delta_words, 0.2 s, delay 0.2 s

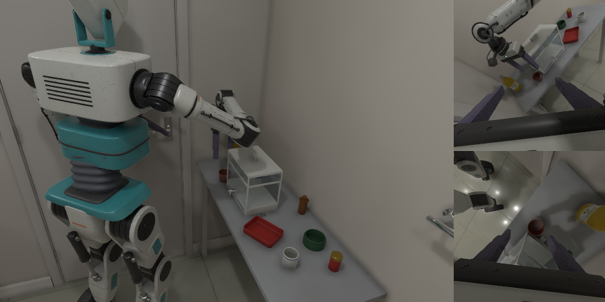R 6 621 1177, -1 99 -12, 64 10 77, 92. L -218 468 1167, 82 57 4, -25 42 -87, 128. Camera 773, 2 46 89, 100 -4 0

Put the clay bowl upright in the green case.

R left 5 down 37 away 15 tipnear 7 ccw 2 tipright 15 L right 0 tipaway 0
